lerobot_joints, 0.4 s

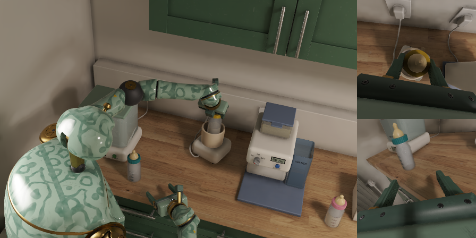R joints 41 16 -68 92 -93 37 -69, 379 152 972, -2 97 -24, 100 2 0, 84. L joints 106 23 -107 53 -132 88 44, 704 305 1136, 44 35 -83, 60 -80 -2, 50. Torso joints 390. Camera -145 -893 2249, 38 68 -62, 89 -46 4
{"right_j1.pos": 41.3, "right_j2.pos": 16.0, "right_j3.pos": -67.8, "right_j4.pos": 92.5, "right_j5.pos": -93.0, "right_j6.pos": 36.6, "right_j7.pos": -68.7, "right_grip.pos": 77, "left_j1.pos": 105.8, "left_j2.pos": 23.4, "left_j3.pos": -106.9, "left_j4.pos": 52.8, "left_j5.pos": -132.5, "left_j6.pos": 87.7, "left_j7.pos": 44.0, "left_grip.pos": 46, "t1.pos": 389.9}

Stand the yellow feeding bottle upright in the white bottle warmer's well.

{"right_j1.pos": 41.3, "right_j2.pos": 16.1, "right_j3.pos": -67.8, "right_j4.pos": 92.5, "right_j5.pos": -92.9, "right_j6.pos": 36.6, "right_j7.pos": -68.8, "right_grip.pos": 77, "left_j1.pos": 102.3, "left_j2.pos": 23.8, "left_j3.pos": -106.7, "left_j4.pos": 53.6, "left_j5.pos": -133.7, "left_j6.pos": 84.6, "left_j7.pos": 47.4, "left_grip.pos": 37, "t1.pos": 390.0}
